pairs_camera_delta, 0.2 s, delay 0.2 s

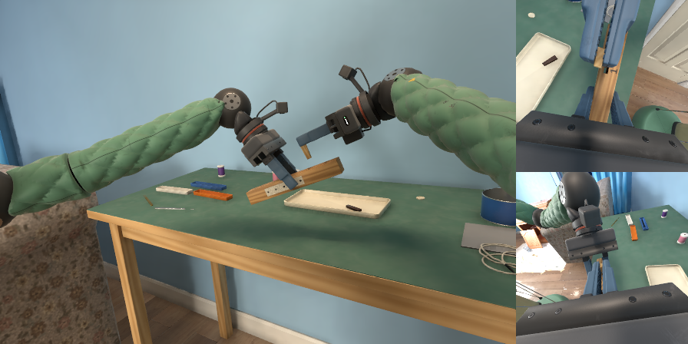R 97 -68 719, -80 36 47, 41 -25 88, 5. L 77 18 734, 65 75 -7, -40 26 -88, 30. Camera 328, -9 -97 -24

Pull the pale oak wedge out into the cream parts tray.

R: position x=+29 y=-2 z=+65 rotation rx=-10.9 ry=+9.0 rz=-18.9 grip=-5 | L: position x=+0 y=+0 z=+0 grip=-30
